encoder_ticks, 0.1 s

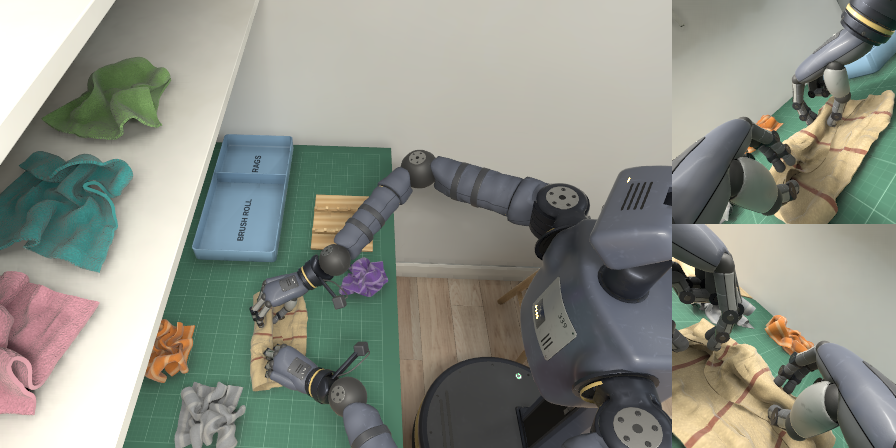R joints 79 36 -97 87 23 -28 71, 697 -86 808, 38 22 -90, 83 35 44, 21, tips 15 30 124, 24 66 125, 6 66 125, -10 41 65, -22 40 59. L joints 73 34 -90 95 19 -33 69, 651 23 816, 38 -28 -88, -78 42 -47, 16, tips 15 -32 124, 24 -62 125, 6 -62 125, -10 -40 66, -22 -39 60. Torso joints 569. Base. Camera 513 447 1840, 3 -63 -78, -100 -4 0
2950,2458,939,3037,2312,1725,2860,21,15,30,124,24,66,125,6,66,125,-10,41,65,-22,40,59,2876,2440,1028,3129,2263,1670,2829,16,15,-32,124,24,-62,125,6,-62,125,-10,-40,66,-22,-39,60,569,0,0,2048

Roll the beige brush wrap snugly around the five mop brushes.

2950,2457,938,3034,2314,1727,2859,20,15,30,124,24,66,125,6,65,124,-10,41,65,-22,40,59,2901,2446,1011,3138,2300,1672,2807,19,15,-30,124,24,-64,125,6,-64,125,-10,-40,66,-22,-39,60,569,0,0,2048
